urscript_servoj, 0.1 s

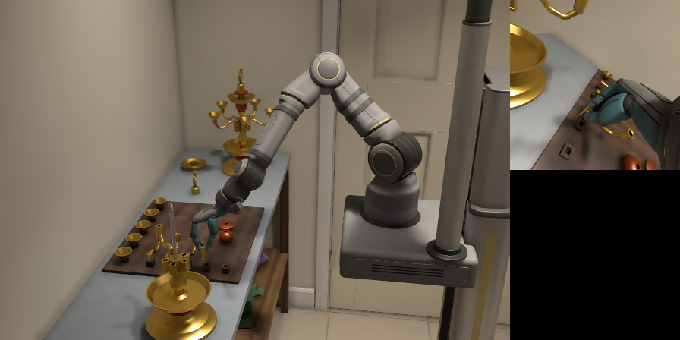R joints 31 42 52 118 -114 25 114, 512 143 87, 2 23 -97, 100 -4 1, 6, tips 12 31 105, 17 49 106, 3 48 105. Torso joints 491. Base. Camera 146 1336 857, 17 -89 -42, -98 -18 -2
servoj([0.5427, 0.7344, 0.9037, 2.0596, -1.9858, 0.4330, 1.9933])
rq_move(238)
set_thumb([0.012, 0.031, 0.105])
set_index([0.017, 0.049, 0.106])
set_middle([0.003, 0.048, 0.105])
set_torso([0.491])
set_base([0.000, 0.000, 0.0000])

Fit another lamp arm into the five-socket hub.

servoj([0.3690, 0.6645, 0.9602, 1.9744, -1.6868, 0.6668, 1.9879])
rq_move(255)
set_thumb([0.015, 0.052, 0.096])
set_index([0.017, 0.035, 0.100])
set_middle([0.004, 0.041, 0.102])
